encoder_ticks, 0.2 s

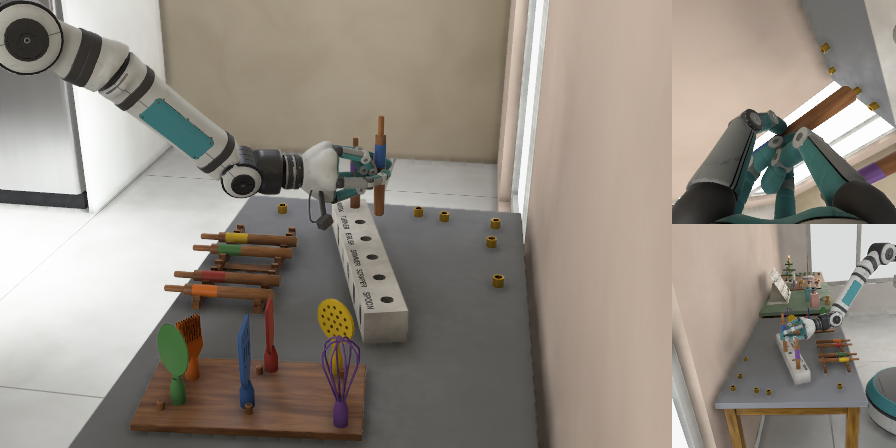R joints -41 74 61 -159 42 78, 786 551 168, 89 45 -9, -45 89 6, 13, tips 0 -8 140, -20 8 91, 9 15 153, -7 16 151, 15 5 121. Torso joints 663. Base. Camera 1021 -784 669, -21 89 -41, 97 23 0
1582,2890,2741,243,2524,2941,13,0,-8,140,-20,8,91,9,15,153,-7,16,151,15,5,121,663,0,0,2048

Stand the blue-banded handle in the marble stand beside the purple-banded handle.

1567,2902,2740,236,2551,2890,0,0,4,131,-20,7,93,7,4,149,-5,5,148,14,6,122,663,0,0,2048
